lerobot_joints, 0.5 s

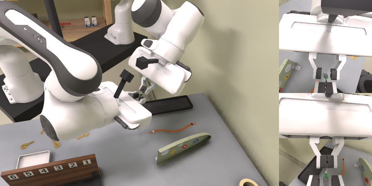R joints -50 34 50 115 64 57 -132, 671 -244 987, 17 95 -26, 98 -17 1, 18. L joints 22 56 28 56 21 53 -71, 677 -216 1009, -12 -68 -72, -99 12 6, 1. Camera 966 -609 1435, -46 58 -67, 78 63 0
{"right_j1.pos": -50.0, "right_j2.pos": 33.6, "right_j3.pos": 50.5, "right_j4.pos": 115.5, "right_j5.pos": 64.4, "right_j6.pos": 57.1, "right_j7.pos": -131.6, "right_grip.pos": 23, "left_j1.pos": 22.0, "left_j2.pos": 56.1, "left_j3.pos": 27.6, "left_j4.pos": 56.4, "left_j5.pos": 21.1, "left_j6.pos": 52.9, "left_j7.pos": -71.3, "left_grip.pos": 1}

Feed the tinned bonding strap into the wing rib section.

{"right_j1.pos": -50.1, "right_j2.pos": 33.6, "right_j3.pos": 50.4, "right_j4.pos": 115.5, "right_j5.pos": 64.3, "right_j6.pos": 57.2, "right_j7.pos": -131.4, "right_grip.pos": 0, "left_j1.pos": 21.4, "left_j2.pos": 55.9, "left_j3.pos": 28.4, "left_j4.pos": 57.2, "left_j5.pos": 20.7, "left_j6.pos": 52.1, "left_j7.pos": -75.9, "left_grip.pos": 1}
